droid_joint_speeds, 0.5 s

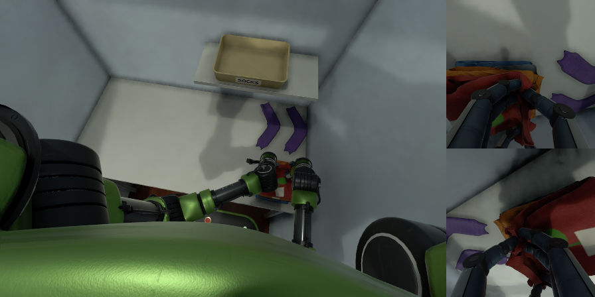R joints 2 -26 113 -14 -38 -153, 401 -240 109, 20 6 -98, -93 34 -17, 0, tips 0 -10 143, 12 5 146, -12 6 145. L joints -57 0 89 -44 -58 -109, 400 -131 108, 20 -12 -97, 98 -4 20, 0, tips 0 9 144, 12 -7 146, -12 -7 146. Torso joints 765. Base. Camera 89 10 967, 39 8 -92, 19 -98 0

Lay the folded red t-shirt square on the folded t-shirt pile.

[0.00, 0.00, -0.02, -0.02, 0.04, 0.02, 1.00, 0.000, 0.000, 0.000, 0.000, 0.000, 0.000, 0.000, 0.000, 0.000, 0.00, 0.00, -0.03, -0.04, 0.03, 0.04, 1.00, 0.000, 0.000, 0.000, 0.000, 0.000, 0.000, 0.000, 0.000, 0.000, 0.000, 0.000, 0.000, 0.000]
